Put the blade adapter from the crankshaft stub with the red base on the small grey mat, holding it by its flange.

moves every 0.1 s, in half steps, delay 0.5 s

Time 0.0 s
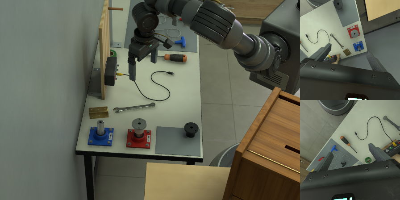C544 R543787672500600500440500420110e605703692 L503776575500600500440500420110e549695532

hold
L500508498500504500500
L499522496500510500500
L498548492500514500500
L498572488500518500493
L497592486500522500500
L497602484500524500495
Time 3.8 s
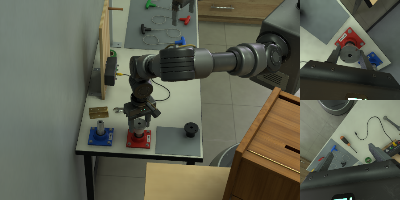C544 R543787672500600500440500420110e605703692 L501839567500600500412500453055e527729528

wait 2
L500492500
L500482500
L500472500
L500466500
L500458500
L500452500
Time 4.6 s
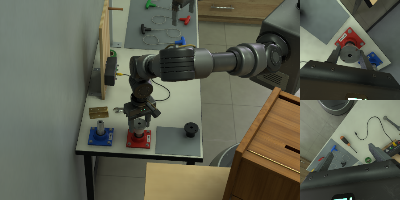C544 R543787672500600500440500420110e605703692 L501839567500600500412500453055e527729528

L500456500
L500466500
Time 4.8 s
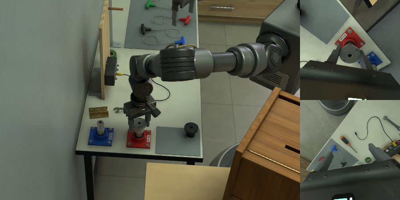C544 R543787672500600500440500420110e605703692 L501838567500600500412500453055e527729527

L502480500
hold
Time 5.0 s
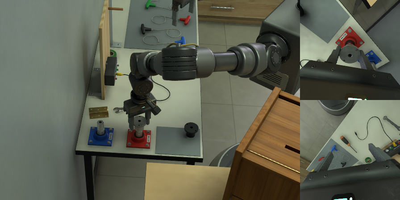C544 R543787672500600500440500420110e605703692 L501835567500600500412500453055e528727527

hold
hold
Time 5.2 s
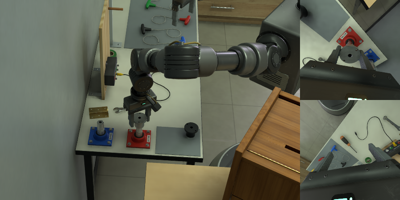C544 R543787672500600500440500420110e605703692 L501831567500600500412500453055e530724526

L514498497
L531496493
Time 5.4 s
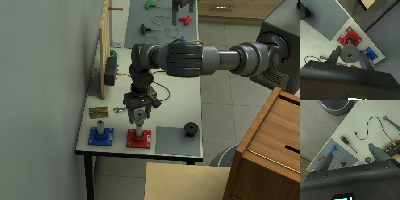C544 R543787672500600500440500420110e605703692 L501827567500600500412500453055e531722525

L554496487
L574498481
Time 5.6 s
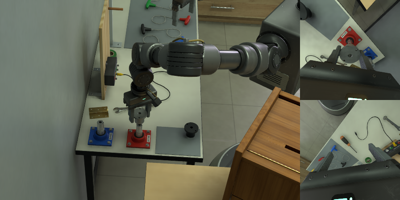C544 R543787672500600500440500420110e605703692 L501826567500600500412500453055e532722525

L591504477
L597516476
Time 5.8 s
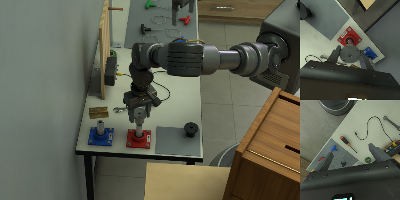C544 R543787672500600500440500420110e605703692 L501826567500600500412500453055e532722525

L583544479
L560570485
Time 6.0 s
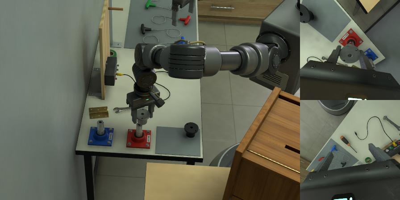C544 R543787672500600500440500420110e605703692 L505826566500600500412500453055e533722523

L533584491
L512582498e477574497
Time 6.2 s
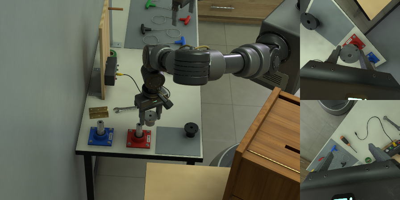C544 R543787672500600500440500420110e605703692 L513826564499600500412499453055e536723519

L502564500
L502542500
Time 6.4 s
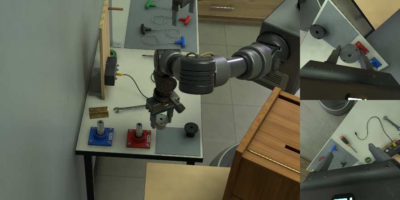C544 R543787672500600500440500420110e605703692 L523829561499600500412499453055e540726513

L500524502
L500516502
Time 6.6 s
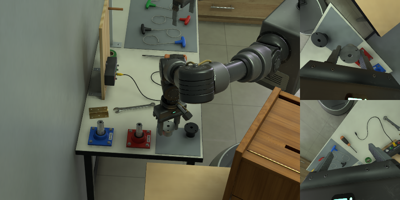C544 R543787672500600500440500420110e605703692 L528837560500600500412500453055e539732510

hold
hold
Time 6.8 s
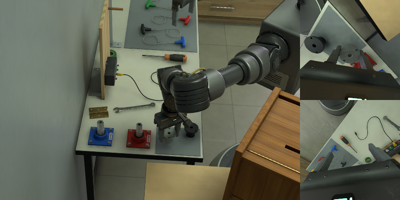C544 R543787672500600500440500420110e605703692 L529845559500600500412500453055e537740510

hold
L502498500
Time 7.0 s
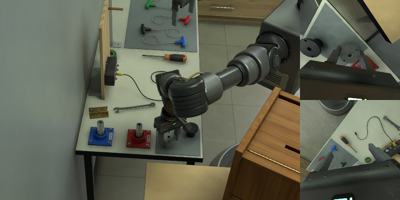C544 R543787672500600500440500420110e605703692 L529849559500600500412500453055e536745510

hold
L502500500500500500513
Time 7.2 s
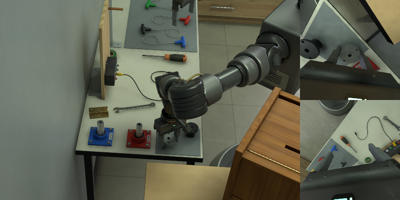C544 R543787672500600500440500420110e605703692 L529851559500600500412500453055e535747510

hold
hold
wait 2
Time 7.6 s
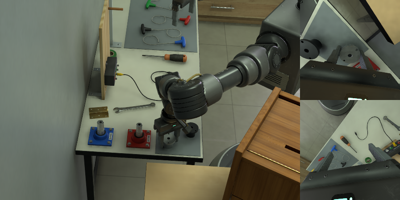C544 R543787672500600500440500420110e605703692 L529851559500600500412500453055e535747510

hold
L500492502500500500512
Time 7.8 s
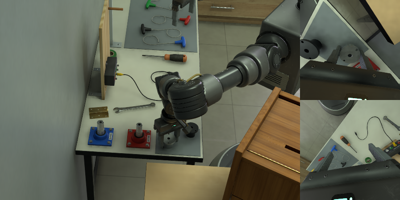C544 R543787672500600500440500420110e605703692 L529851559500600500412500453055e535747510

L500476502
L500452500
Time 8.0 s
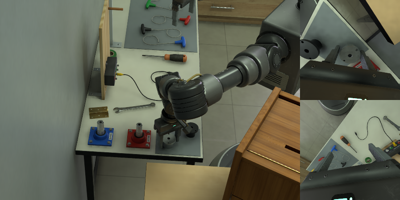C544 R543787672500600500440500420110e605703692 L529851559500600500412500453068e535747509

L498426500
L500410500
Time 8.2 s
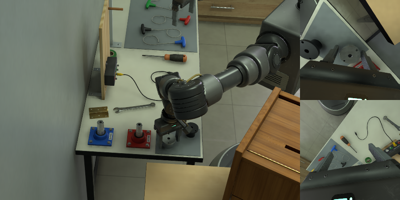C544 R543787672500600500440500420110e605703692 L529851559500600500412500453068e535747509

L500404500
L502418500
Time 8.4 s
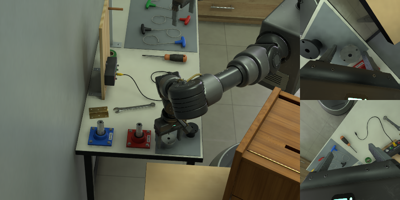C544 R543787672500600500440500420110e605703692 L529850559500600500412500453080e536747510

L502440500
L500464500
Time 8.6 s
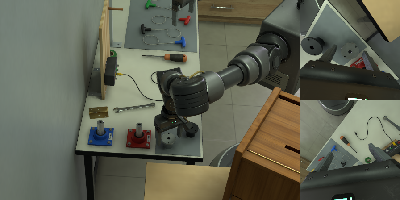C544 R543787672500600500440500420110e605703692 L529844559500600500412500453080e537743509

hold
hold
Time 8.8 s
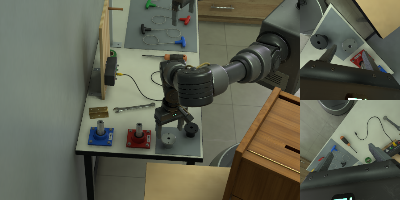C544 R543787672500600500440500420110e605703692 L529835559499600500412500453080e539734509

hold
hold
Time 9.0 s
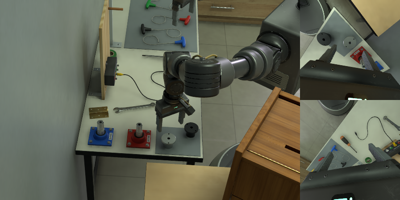C544 R543787672500600500440500420110e605703692 L529827559499600500412499453080e543726510

hold
hold
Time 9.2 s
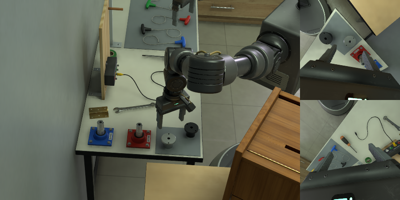C544 R543787672500600500440500420110e605703692 L529823559500600500412500453080e545722510

hold
hold
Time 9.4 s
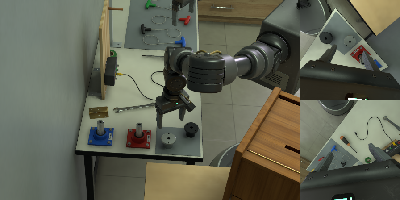C544 R543787672500600500440500420110e605703692 L529823559500600500412500453080e545722510

hold
hold
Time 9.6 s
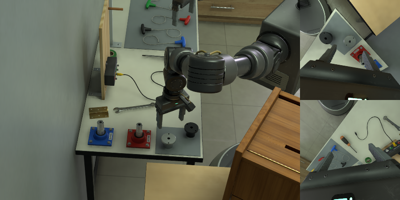C544 R543787672500600500440500420110e605703692 L529824559500600500412500453080e545722510

hold
hold
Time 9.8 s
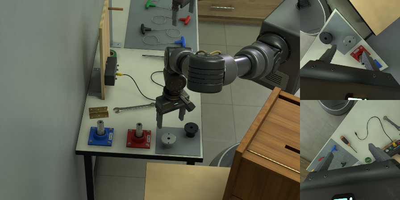C544 R543787672500600500440500420110e605703692 L529824559500600500412500453080e545722510

hold
hold
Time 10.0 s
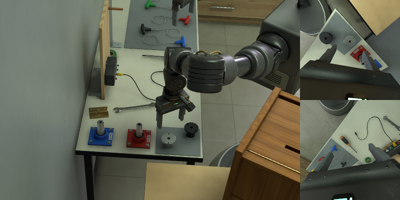C544 R543787672500600500440500420110e605703692 L529824559500600500412500453080e545722510

done
